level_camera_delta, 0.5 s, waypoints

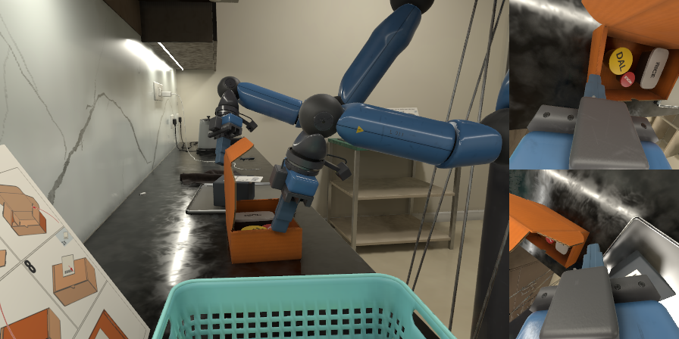R -94 148 940, -10 87 -48, -69 28 66, 0. L 46 228 639, -30 93 20, -9 -24 97, 0. Base. Camera 1167, 0 18 98, 100 1 0

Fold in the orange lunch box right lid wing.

R488500496495504494501 L501504500500500499501 B500500500
